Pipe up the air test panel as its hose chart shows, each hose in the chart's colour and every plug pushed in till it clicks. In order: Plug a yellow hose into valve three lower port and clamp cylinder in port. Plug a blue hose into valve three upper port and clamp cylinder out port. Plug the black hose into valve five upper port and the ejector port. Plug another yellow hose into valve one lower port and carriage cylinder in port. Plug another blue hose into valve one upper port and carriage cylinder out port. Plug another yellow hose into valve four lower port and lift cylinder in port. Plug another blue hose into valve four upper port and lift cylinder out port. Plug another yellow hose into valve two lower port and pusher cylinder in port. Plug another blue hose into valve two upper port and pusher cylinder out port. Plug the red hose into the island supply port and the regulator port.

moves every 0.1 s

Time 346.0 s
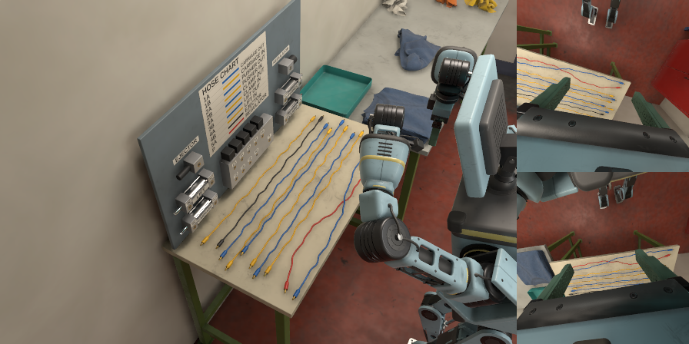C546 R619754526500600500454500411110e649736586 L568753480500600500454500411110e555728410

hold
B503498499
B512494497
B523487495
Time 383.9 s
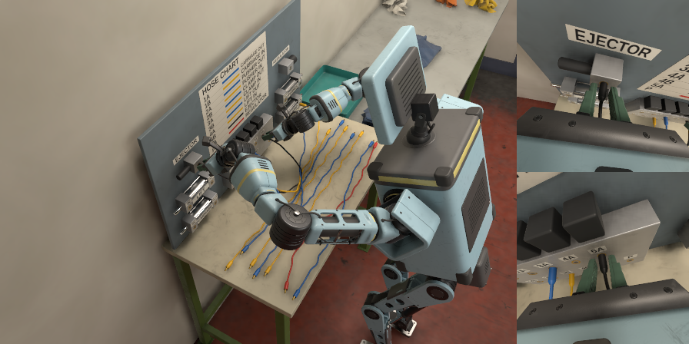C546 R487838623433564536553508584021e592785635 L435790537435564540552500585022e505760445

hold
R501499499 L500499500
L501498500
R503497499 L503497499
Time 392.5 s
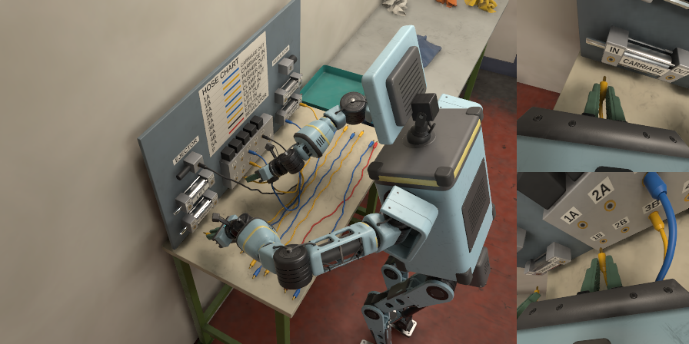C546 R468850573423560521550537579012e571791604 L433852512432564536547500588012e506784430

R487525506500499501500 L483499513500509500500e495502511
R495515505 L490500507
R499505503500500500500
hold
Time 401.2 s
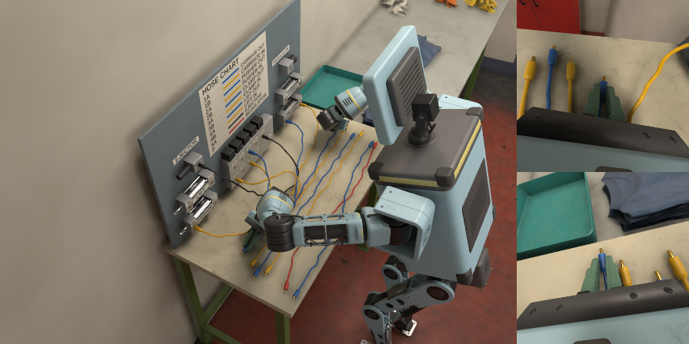C546 R575871678541563565585499447012e616794650 L466870506445564446430500571012e498797469

R499492499e502491501 L501493502
R499480494500499501500e505484503 L505483502
R499465485500497501500e509478504 L513471500e498481493
R498460477499495501500 L519467496
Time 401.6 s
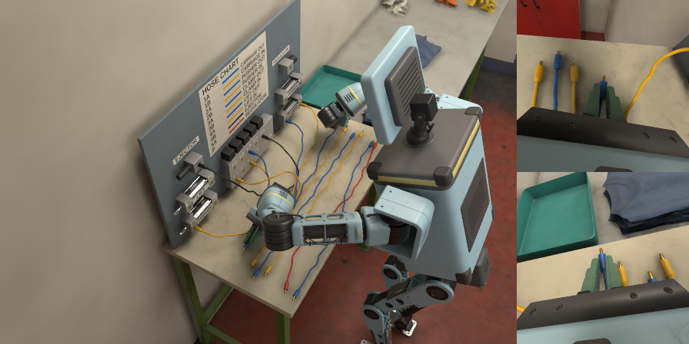C546 R575863675539564566586500449012e618788652 L469863507445564446430500571012e498793467

R487458474499491503500 L513468497501503500500
R476463474499487503500 L505476499501507499500
R470464474500485503500 L500485501502511500500
R468464474500485504500e491478494 L497492503503514500500
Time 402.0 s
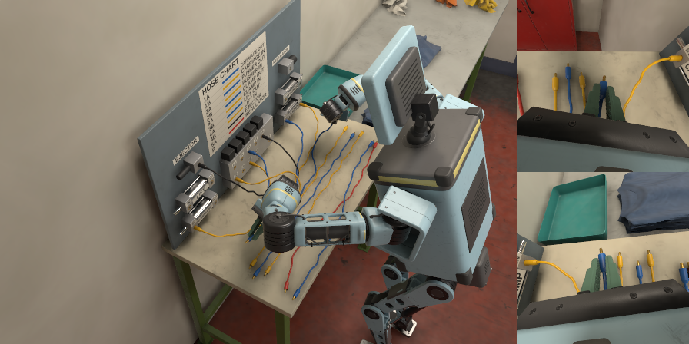C546 R566846663523566571594504465012e619779651 L472852506440565453437498578012e498786461

R468466471499485504500 L497494503503516500500
R467470469499484504500 L498495503503516500500
R466477466499484504500 L497497503503516500500
R464483464499484504500 L497498504503516500500
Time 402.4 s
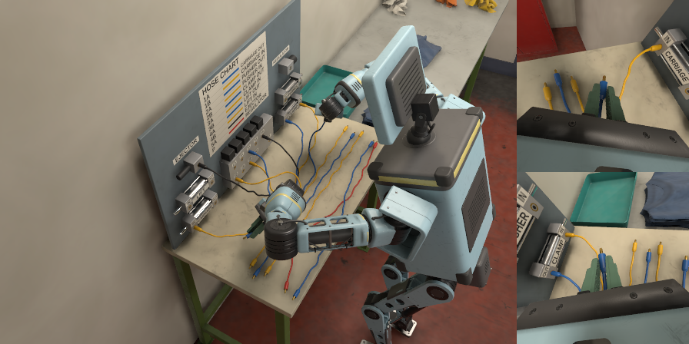C546 R551832649502568573599510488012e613772647 L471850507431567472458494590012e499784452

R463490460499484504500e476492486 L497498504503516501500
R463496459499484505500e475495485 L497497504503516501500
R464498458498484505500e476497484 L498497504503516500500e506495477
R464499458498484504500 L498497504504516500500e508496477
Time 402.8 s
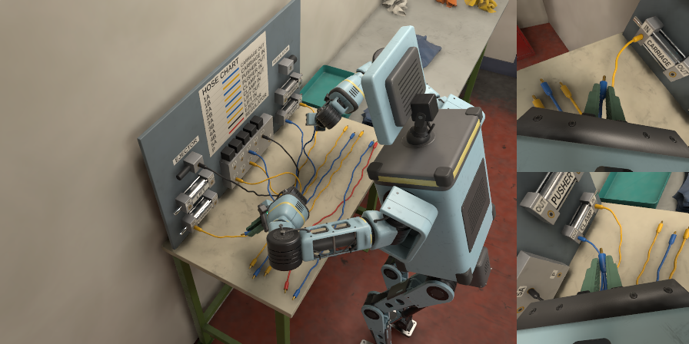C546 R535830631480569570598516512012e602769641 L470849509426567492481490598012e501782442

R463499458499484504500 L497497505504516500500
R464501457499484504500 L497500505503516500500
R464500457499485504500 L497499506503516500500
R464498457499485505500 L497498507503516500500
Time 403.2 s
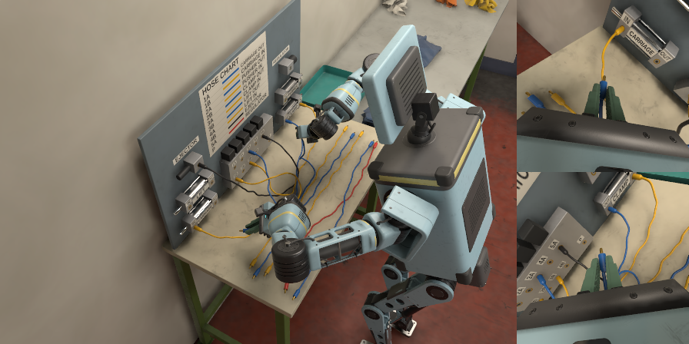C546 R519829612461568562591522534012e591770632 L468848512426566514505485599012e505782432

R465499456499484505500e480502481 L496498508503516500500
R464499456498484504500e480501479 L495498509504516501500e510508479
R464498457498484504500e481503479 L494499511504516501500e508508485
R464497456499484505500e483504479 L492500515503516500500
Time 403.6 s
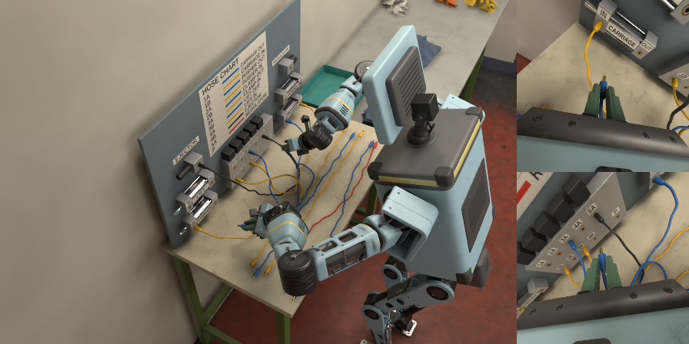C546 R503828593443566549579528554012e583771623 L466847516432564534529481594012e509784425

R462501459499484505500e483506478 L488503521503514500500
R458500464499484505500e484507478 L484503526503513500500
R454503473498485504500 L481507531502511500500
R450504480498486504500 L477507536501509500500
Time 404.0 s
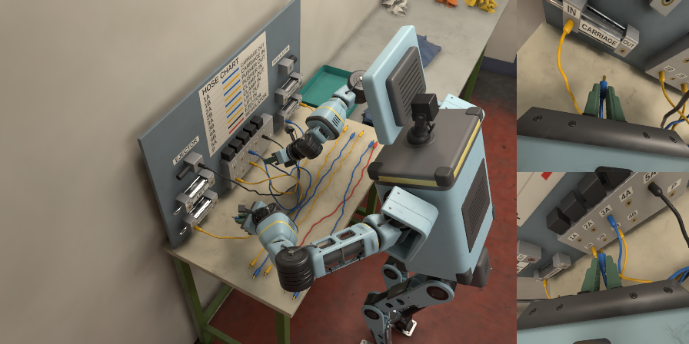C546 R485829576430563533563534570012e575775613 L459849527440563549546477586012e506784430

R450509489499487504500 L475508536501505500500
R454514496499489504500 L476507532501503500500
R468519502499494502500 L480505524
R483521505500498501500 L485502517
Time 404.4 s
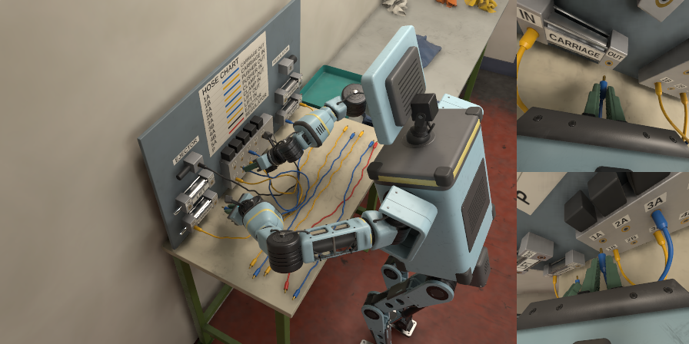C546 R467835573423560521550537578012e571783605 L449852540443563553552477582012e501785444

R494514505 L492501509
L498500503
hold
hold
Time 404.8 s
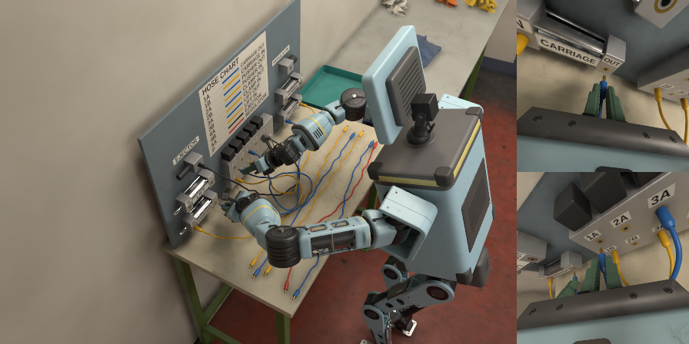C546 R465838574423560521549537579012e570786604 L447852543443562553551477583012e500785447

hold
hold
L500501500
hold
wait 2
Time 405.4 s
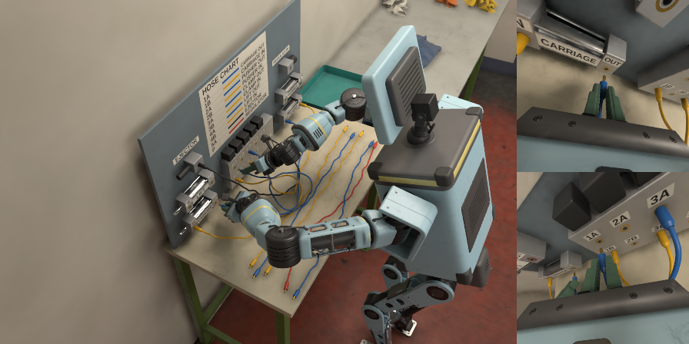C546 R465838574423560521549537579012e570786604 L447852543443562553551477583012e500785447

R496500503 L496500503
R491500506 L492499506
R489500506 L490499507
R490500506 L490499507
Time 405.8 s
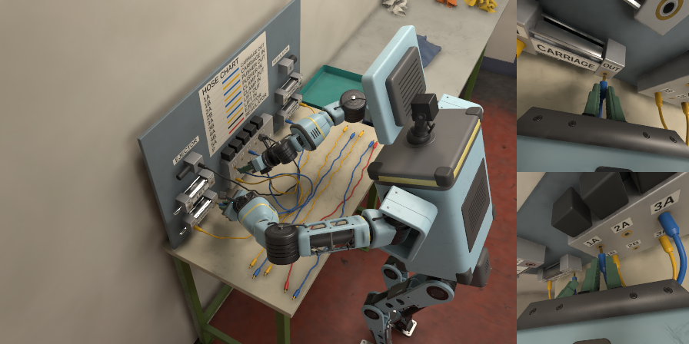C546 R462838576423560521550537579012e570787602 L444852545443563553551477583012e499784450

R491500506 L490500506
R490500506 L490500506
R488500507 L488500507500500501500
R487500508 L487500507
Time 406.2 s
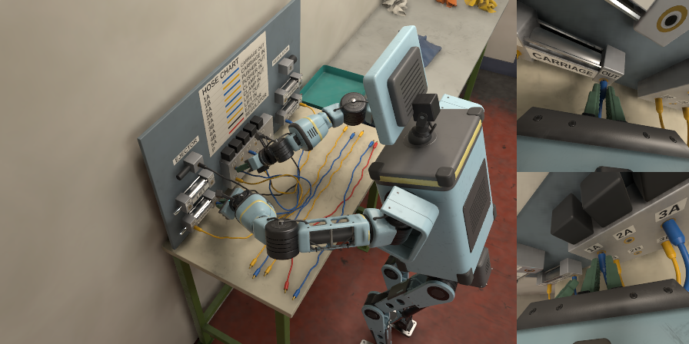C546 R460838578423561521550536579012e569788600 L441852547443563553551477583012e499784454

R488500508 L488500507
R491500505500500502500 L492500505
R495500503 L496500503
R499500500 L499500500
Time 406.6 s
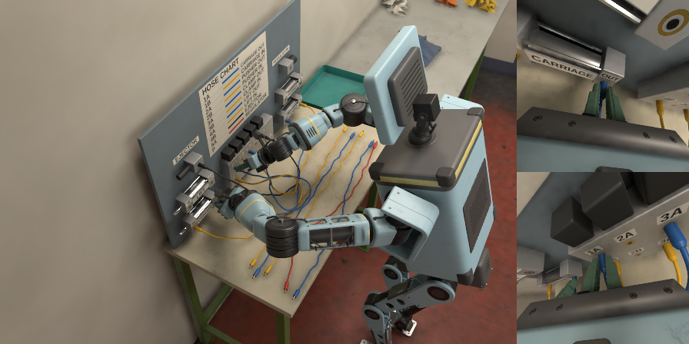C546 R459838578423561520550537579012e569789600 L441852547443563553551477583012e499784454

R500500500e501496502 L500500500
hold
hold
hold
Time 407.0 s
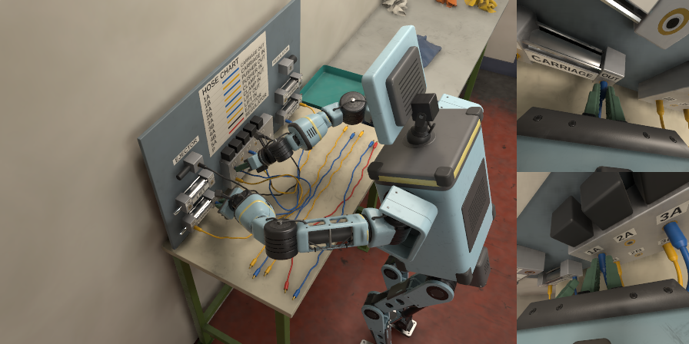C546 R459838578423560520549537579012e569788600 L441852547443562553551477583012e499784453

R499500500500500500515 L500500501500500500514
R499500500500500500510 L499500501500500500510
hold
hold
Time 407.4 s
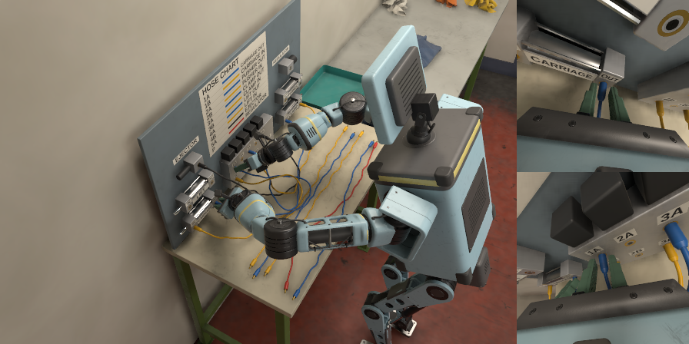C546 R459838578423560520549537579022e569788600 L440852547443563553551477583022e499784454

R500500500
hold
R500499500 L501499499
R501498500
R505495499 L504494496
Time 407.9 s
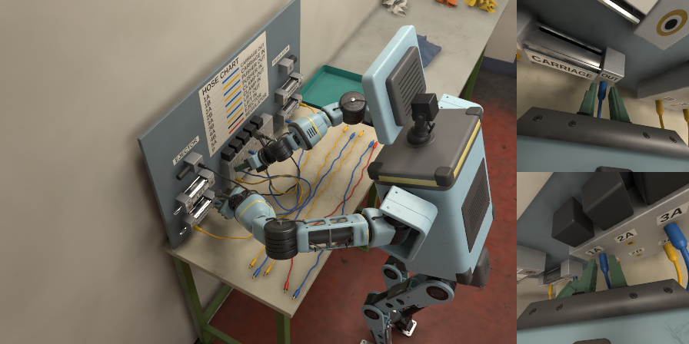C546 R459837578423560520549537579022e569787600 L441852547443563553551477583022e499784453

R512490497 L511488490
R520483493 L520486481
R526477486501501500500 L530488473
R533477486501504499500 L534491466500498500500
